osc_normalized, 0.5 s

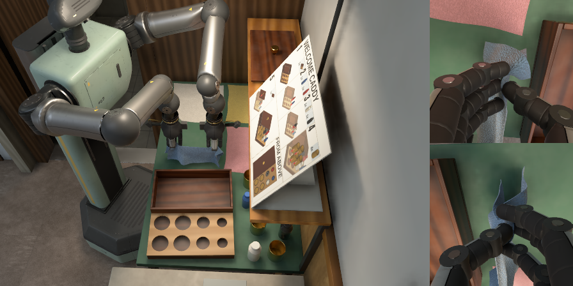R 363 27 934, -1 1 -100, -44 90 2, 0, tips 0 3 142, 23 4 144, 0 21 147, -23 1 146. L 505 95 931, 0 0 -100, 45 -89 0, 0, tips 0 10 142, 23 -1 144, 0 -6 149, -23 -2 144. Base. Camera 908 -696 2065, -28 55 -78, 89 45 0

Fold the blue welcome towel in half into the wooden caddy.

[0.064, -0.117, -0.068, 0.000, -0.011, 0.001, 1.00, 0.000, 0.000, 0.000, 0.000, 0.000, 0.000, 0.000, 0.000, 0.000, 0.000, 0.000, 0.000, 0.057, -0.131, -0.066, 0.000, 0.000, 0.000, 1.00, 0.000, 0.000, 0.000, 0.000, 0.000, 0.000, 0.000, 0.000, 0.000, 0.000, 0.000, 0.000, 0.000, 0.000, 0.000]
